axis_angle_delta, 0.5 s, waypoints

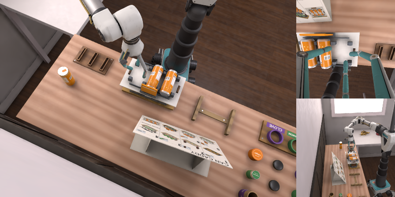R 437 -259 184, 1 10 -100, -66 -75 -8, 52, tips 0 -58 199, 17 10 199, -17 10 200. Base. Camera 871 -183 991, -35 1 -94, -18 98 7

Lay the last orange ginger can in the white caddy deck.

position: 0.0 -4.9 -0.6; rotation: 0.13 -0.08 -0.99 35.9; gripper: 5.2; index: 0.0 0.1 -0.1; middle: 0.0 0.0 0.0
base: 0.0 0.0 0.0
